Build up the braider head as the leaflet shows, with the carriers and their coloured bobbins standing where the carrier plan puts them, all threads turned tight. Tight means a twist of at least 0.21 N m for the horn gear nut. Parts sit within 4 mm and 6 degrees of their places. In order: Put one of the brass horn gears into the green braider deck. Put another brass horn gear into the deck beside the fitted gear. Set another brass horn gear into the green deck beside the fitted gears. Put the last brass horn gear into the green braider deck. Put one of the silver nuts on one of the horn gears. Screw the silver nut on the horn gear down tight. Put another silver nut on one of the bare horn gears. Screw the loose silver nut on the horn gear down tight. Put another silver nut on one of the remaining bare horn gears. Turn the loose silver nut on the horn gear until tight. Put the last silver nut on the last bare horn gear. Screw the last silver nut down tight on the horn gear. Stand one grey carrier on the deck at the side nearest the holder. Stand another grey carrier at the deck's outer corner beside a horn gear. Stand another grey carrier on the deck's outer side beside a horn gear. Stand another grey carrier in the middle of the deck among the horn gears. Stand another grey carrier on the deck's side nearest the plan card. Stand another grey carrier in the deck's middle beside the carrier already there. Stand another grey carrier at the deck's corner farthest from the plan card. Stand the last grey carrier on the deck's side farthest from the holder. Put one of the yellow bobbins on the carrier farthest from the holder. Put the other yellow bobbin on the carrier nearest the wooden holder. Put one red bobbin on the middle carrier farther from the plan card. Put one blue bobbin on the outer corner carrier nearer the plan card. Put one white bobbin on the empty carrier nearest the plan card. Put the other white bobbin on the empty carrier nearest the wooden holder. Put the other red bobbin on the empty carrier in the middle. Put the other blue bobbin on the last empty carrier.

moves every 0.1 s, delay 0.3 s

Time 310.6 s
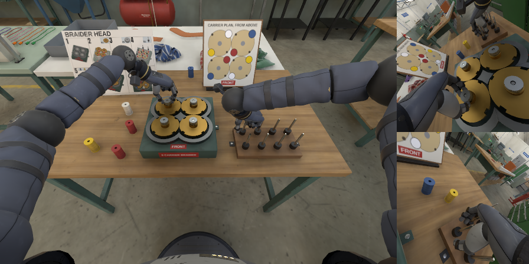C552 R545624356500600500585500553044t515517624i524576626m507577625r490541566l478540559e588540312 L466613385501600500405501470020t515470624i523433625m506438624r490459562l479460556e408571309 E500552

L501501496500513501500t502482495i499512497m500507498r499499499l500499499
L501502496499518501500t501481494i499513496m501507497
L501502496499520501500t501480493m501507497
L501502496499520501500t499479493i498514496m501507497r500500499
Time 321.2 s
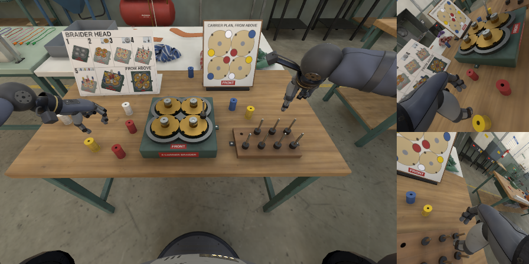C552 R579596358499600499549501587045t515517624i523577625m507577625r490540566l479539560e626539278 L404614351500600500438500421047t515484625i524422625m507422625r490460566l479461559e363561258 E500552

R512531498501494500500
R506527500500497500500
R502523500
R500519500
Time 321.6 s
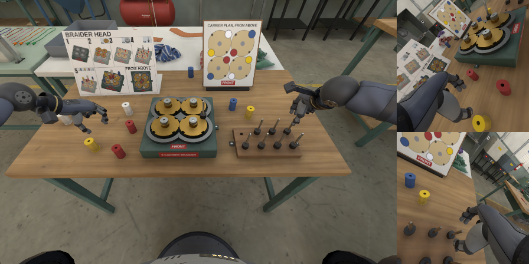C552 R589611356500600500533500594045t515517624i523577625m507577625r490540566l479539560e630545271 L404614351500600500438500421047t515484625i524422625m507422625r490460566l479461559e363561258 E500552

R500513500
R500507500
R500503500
hold
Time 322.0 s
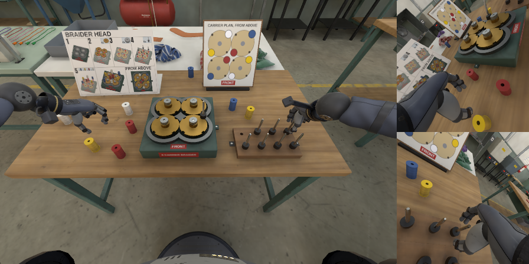C552 R591622356500600500530500595045t515517624i523577625m507577625r490540566l479539560e631548271 L404614351500600500438500421047t515484625i524422625m507422625r490460566l479461559e363561258 E500552

hold
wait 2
R500503500t500505500i500496500m500495500e499496501
R500507499501500499500e498498504
R500511500t500505500i500496500m500495500e499503503
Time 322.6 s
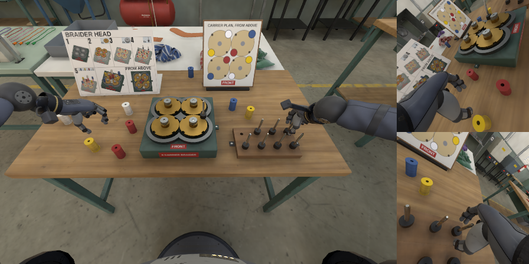C552 R591624356500600500531500595045t515517624i523577625m507577625r490540566l479539560e630549272 L404614351500600500438500421047t515484625i524422625m507422625r490460566l479461559e363561258 E500552

R500513500t500504500i500496500m500495500
R500512500t500504500i500496500m500495500
R500508499t500504500i500496500m500495500
R500505499t500504500i500496500m500495500
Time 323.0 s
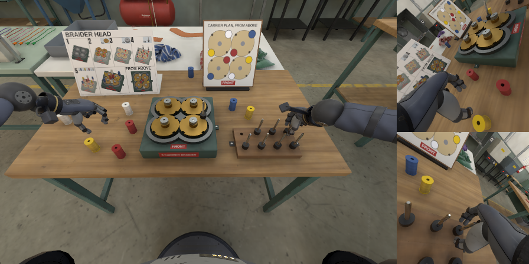C552 R591626356500600501531499595036t515521624i523573625m507572625r490540566l479539560e630549273 L404614351500600500438500421047t515484625i524422625m507422625r490460566l479461559e363561258 E500552

Rt500504500i500496500m500495500
Rt500504500i500496500m500495500
Rt499505500i500496500m500498500
Rt499500500i500496500m500500499
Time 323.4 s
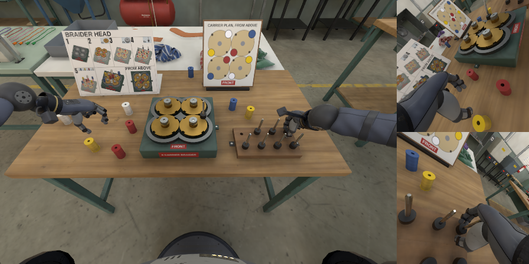C552 R591630356500600501531499595025t516526624i523568625m507565625r490540566l479539560e629550274 L404614351500600500438500421047t515484625i524422625m507422625r490460566l479461559e363561258 E500552

Ri500495500
Rt501507498i500498499m500496498l500501499
Rt502516495i499495498m499491497r500500497l501501498
Rt502520494i499494497m499490497l501500497
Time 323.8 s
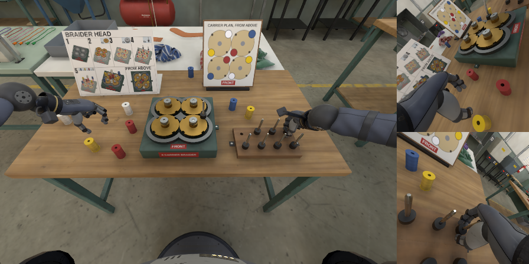C552 R591630356500600501531499595021t515528625i523564625m507564626r490540566l479539560e629550274 L404614351500600500438500421047t515484625i524422625m507422625r490460566l479461559e363561258 E500552

Ri499493498r500500497l501500497
Rt501517495i499492498r500500497
R500499500t501517495r500500497l501500497
R500496500
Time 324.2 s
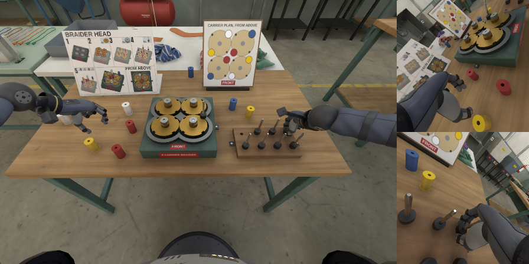C552 R591630356500600501531499595018t516530624i523564625m506563625r490540564l479539558e629550274 L404614351500600500438500421047t515484625i524422625m507422625r490460566l479461559e363561258 E500552

R500492500t501518494i499491497m500490496r500500497l500500498
R500485500t501519494l500500498
R499477500r500501497
R496467501500498500500t501521494i498490497m499489496l500501498
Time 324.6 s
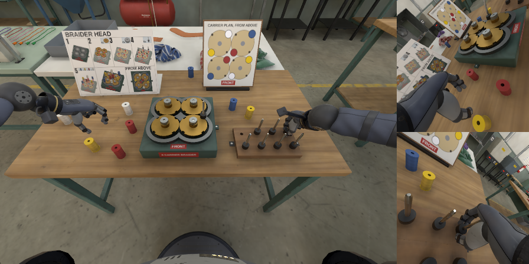C552 R591629356500600501531499595018t516530624i524564625m506563625r490540560l479539555e630550273 L404614351500600500438500421047t515484625i524422625m507422625r490460566l479461559e363561258 E500552

R494460502500497500500t502523492m499488495
R490455504500497500500i498489497r500501499e500484498 L500500500
R485455506499496500500i499489496l500501499
R476463510499495500500i499488496r499501499
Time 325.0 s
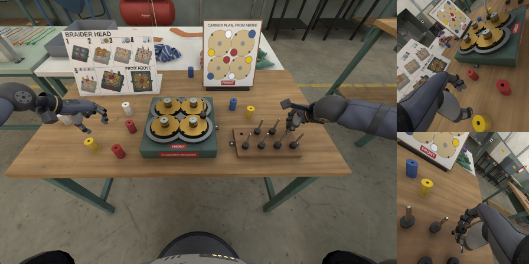C552 R590618357500600501529499596018t516530624i524563625m506563625r490541558l479540552e631546270 L404614351500600500438500421047t515484625i524422625m507422625r490460566l479461559e363561258 E500552

R467475514500495500500
R459487518500495500500
R453495521500495500500t501523492r500501499l500501500
R450499522500495500500e470492540
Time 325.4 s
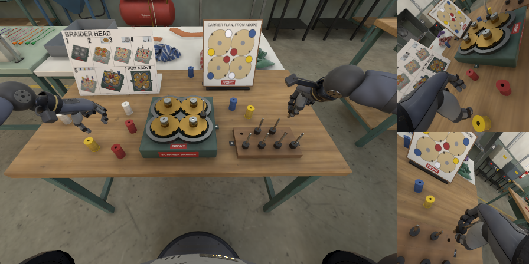C552 R582600360500600500523499597017t516530624i524563625m506562625r490542557l478541551e627540276 L404613351500600500438500421047t515484625i524422625m507422625r490460566l479461559e363561258 E500552

R448500522500495500500e467491538
R448500522500495500500e464493536
R449500522500496500500
R450499522501495500500
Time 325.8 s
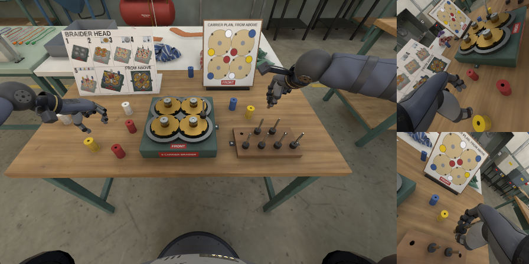C552 R564598368500600500516500599017t515530624i524563625m506563625r490543556l478542551e619537289 L404614351500600500438500421047t515484625i524422625m507422625r490460566l479461559e363561258 E500552

R450499521501495500500
R450501521501495501500e459502525
R450503521501495501500e456503523
R451508521500495500500e455507520
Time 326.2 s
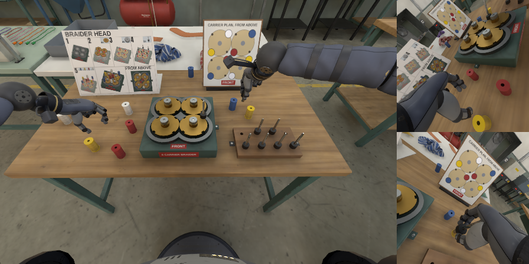C552 R538598379501600500508500600017t515530624i524563625m506563625r490543556l478542551e597536307 L404614351500600500438500421047t515484625i524422625m507422625r490460566l479461559e363561258 E500552

R454513520500496500500e455511517
R461515517501496500500
R470515513501497500500
R482510508501498500500
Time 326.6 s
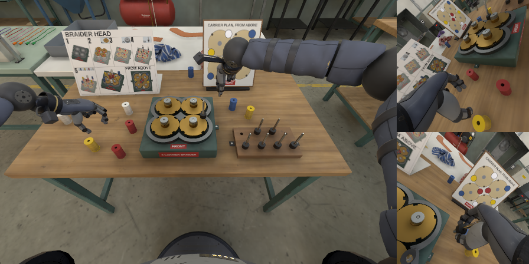C552 R519601388500600500501500600017t515530624i524563625m506563625r490543556l478542551e582538315 L404614351500600500438500421047t515484625i524422625m507422625r490460566l479461559e363561258 E500552

R492506504
R498503502
hold
R500499500
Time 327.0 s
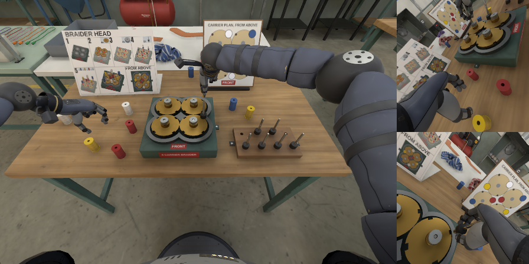C552 R505607393501600500497500600017t515530624i524563625m506563625r490543556l478542551e568543319 L404614351500600500438500421047t515484625i524422625m507422625r490460566l479461559e364561258 E500552

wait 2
Rm500487494
R501500499
R501501499
R501503499500500501500
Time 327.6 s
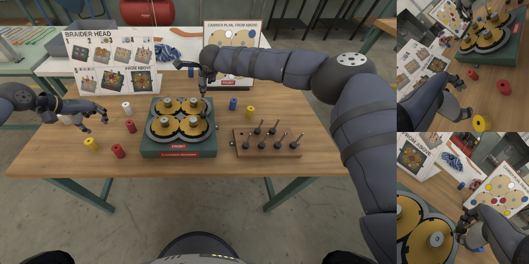C552 R504608394501600500497500600017t515530624i524563625m506563625r490543556l478542551e567544319 L404614351500600500438500421047t515484625i524422625m507422625r490460566l479461559e363561258 E500552

R502505499499500501500
R501505499
R499505499
R498505498
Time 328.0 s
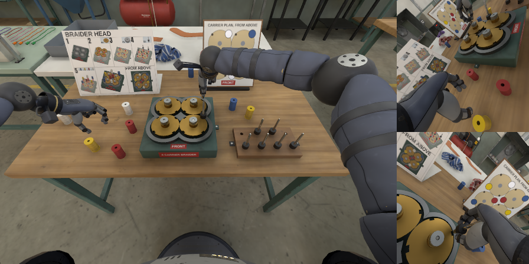C552 R505609394500600500497500600017t515530624i524563625m506562625r490543556l478542551e568545319 L404614351500600500438500421047t515484625i524422625m507422625r490460566l479461559e363561258 E500552

R499506498
R499507499
R499509500
R500509500
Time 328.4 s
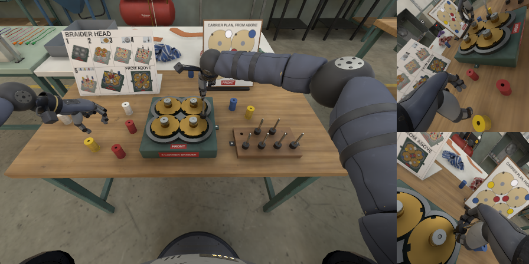C552 R504611393500600499497501600017t515530624i524563625m506562625r490543556l478542551e568546319 L404614351500600500438500421047t515484625i524422625m507422625r490460566l479461559e363561258 E500552

R500508500
R500505500
hold
hold
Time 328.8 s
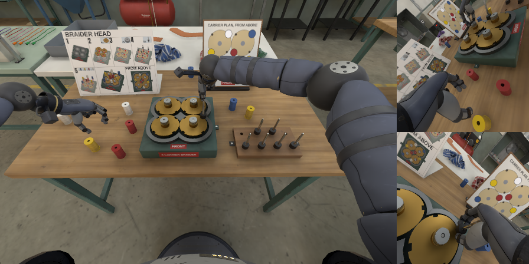C552 R504615393500600499497501600017t515530624i524563625m506562625r490543556l478542551e567548319 L404614351500600500438500421047t515484625i524422625m507422625r490460566l479461559e363561258 E500552

Rt500512497i498494498m500493497
Rt500499500i500499500m500499500
Rt500498500i500502500m500501500
Rt500498500i501503500m500503500
Rt500497500i500504500m500504500
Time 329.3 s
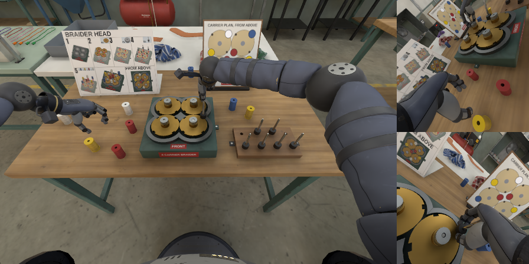C552 R504616393500600499497501600018t515530624i524563625m506563625r490543556l478542551e567549319 L404614351500600500438500421047t515484625i524422625m507422625r490460566l479461559e363561258 E500552

Rt500493500i500508500m500509500r500499502l500499501
Rt500487500i500510500m500511500r500497503l501498505
Rt500487500r500498506l500499503
Rt500490499r500499504l501498506
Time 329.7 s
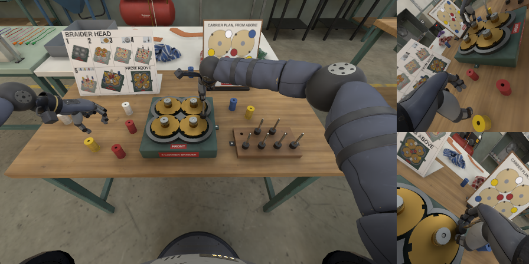C552 R504616393500600499497501600023t515527624i524566625m506566625r490543556l478542551e567549319 L404614351500600500438500421047t515484625i524422625m507422625r490460566l479461559e363561258 E500552

Rt500498500i499501500
Rt500503500r500500502
Rr500500502l500500502
Rr500500502
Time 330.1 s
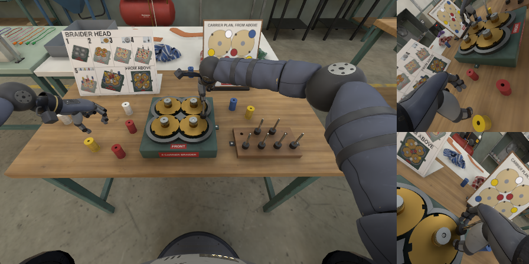C552 R504616393500600499497501600047t515514624i524576625m506576625r490540561l478540555e567549319 L404614351500600500438500421047t515484625i524422625m507422625r490460566l479461559e363561258 E500552

Rr500500502
R500498500r500500502l501500501
R500495500r500500502
R500486500e500490500
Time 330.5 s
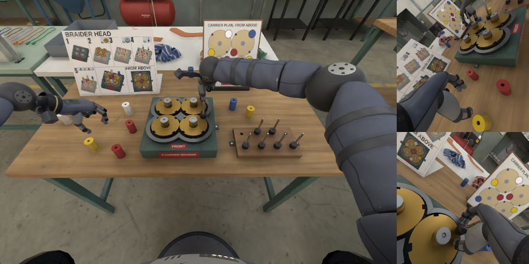C552 R504616393500600499497501600044t515517624i523576625m506577625r490540564l478539559e567549319 L404614351500600500438500421047t515484625i524422625m507422625r490460566l479461559e363561258 E500552

R501474500e502482499
R502464498
R503457496
R509458491
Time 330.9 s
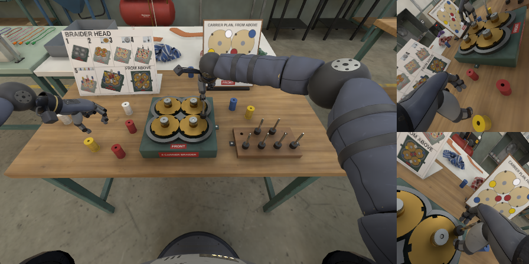C552 R504611393500600500497500600044t515517624i523576625m506577625r490540566l479539560e567547319 L404614351500600500438500421047t515484625i524422625m507422625r490460566l479461559e363561258 E500552

R517465484
R526474476e534481488
R533481469e542482483
R537487465e546487479
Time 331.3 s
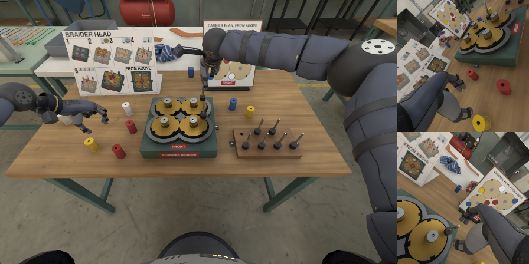C552 R508593389500600500497500600044t515517624i523576625m506577625r490540566l479539560e575536316 L404614351500600500438500421047t515484625i524422625m507422625r490460566l479461559e364561258 E500552

R539490463e546491476
R539494463
R538498464
R537506465
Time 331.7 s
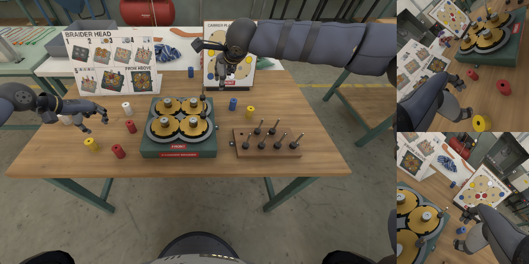C552 R521586377499600500497500600044t515517624i523576625m506577625r490540566l479539560e589531310 L404614351500600500438500421047t515484625i524422625m507422625r490460566l479461559e363561258 E500552

R536515466
R534524468e533512471
R531531470500499500500e530515471
R530534471e528518470
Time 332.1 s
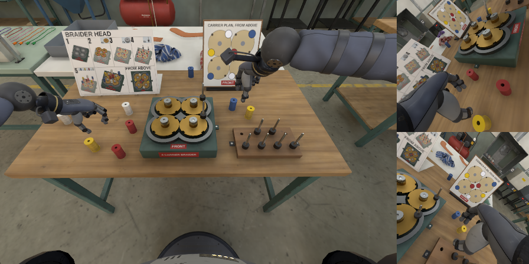C552 R538587361500600500497500600044t515517624i523576625m506577625r490540566l479539560e608531298 L404614351500600500438500421047t515484625i524422625m507422625r490460566l479461559e363561258 E500552

R530535471
R527534474
R521532479
R514530486
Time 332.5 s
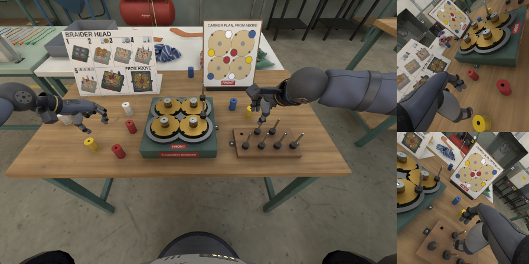C552 R552600348499600501496499600044t515517624i523576625m506577625r490540566l479539560e622538285 L404614351500600500438500421047t515484625i524422625m507422625r490460566l479461559e363561258 E500552

R508528492
R504524497
R501520500
R500515500e498502504
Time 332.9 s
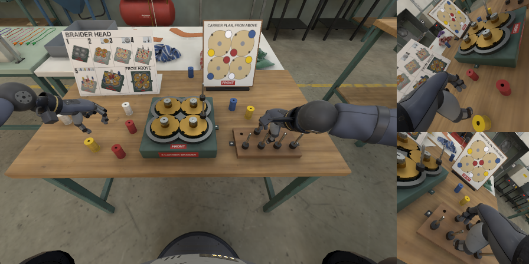C552 R560614340499600500496500600044t515517624i523576625m506577625r490540566l479539560e629545275 L404614351500600500438500421047t515484625i524422625m507422625r490460566l479461559e363561258 E500552

R500510500
R500505500
hold
R500500500
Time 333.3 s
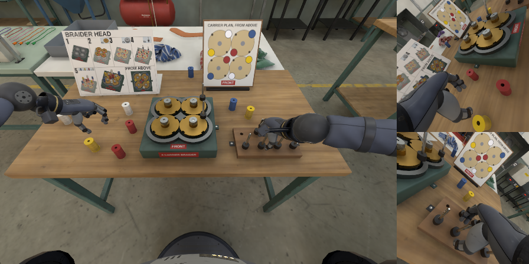C552 R560622339499600500496500600044t515517624i523576625m506577625r490540566l479539560e629548275 L404614351500600500438500421047t515484625i524422625m507422625r490460566l479461559e363561258 E500552

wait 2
R500503500t500505500i500495500m500495500
R500506499500500499500
R500511499m500495500
R500514499t500504500i500495500m500495500
